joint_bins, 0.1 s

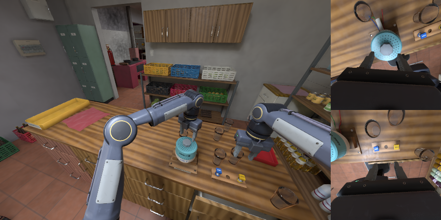R joints -15 6 -13 93 -19 83 14, 404 -287 235, 0 0 -100, -17 -99 0, 47. L joints -21 50 36 56 -40 96 -166, 505 -51 224, 0 0 -100, -60 -80 0, 66. Torso joints 510. Base. Camera 61 11 665, 83 11 -54, 13 -99 0

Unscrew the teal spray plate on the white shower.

128 128 128 128 128 128 128 110 129 128 128 130 128 126 128 153 128 128 128 128
